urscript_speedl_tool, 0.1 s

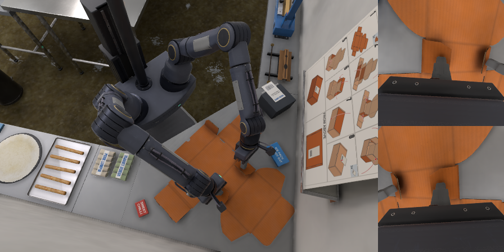R 107 909 116, 42 91 -1, -68 31 -67, 0. L 215 910 223, 1 90 -43, -68 -31 -67, 0. Base. Camera 948, -2 91 41, 100 2 0

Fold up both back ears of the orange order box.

speedl(in_tool([-0.011, -0.007, 0.039, 0.00, 0.00, 0.00]), a=5) # right
rq_move(255) # right
speedl(in_tool([-0.010, 0.011, 0.041, 0.00, 0.00, 0.00]), a=5) # left
rq_move(255) # left
set_base([0.000, 0.000, 0.00])
